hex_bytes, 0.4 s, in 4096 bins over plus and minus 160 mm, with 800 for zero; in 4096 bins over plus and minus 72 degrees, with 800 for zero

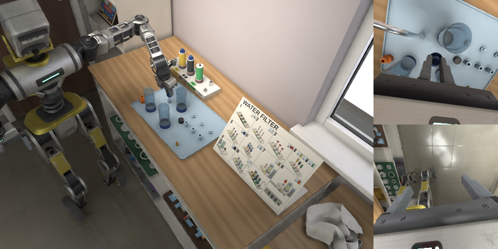R -608 813 582, 0 100 0, -67 0 -74, 110. L -86 970 1095, 15 98 14, 70 -1 -71, 17. Base. Camera 1111, 0 74 67, 100 0 0

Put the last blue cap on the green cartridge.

800800800800800800000A8D7A360D7F77FA829EB9800800800
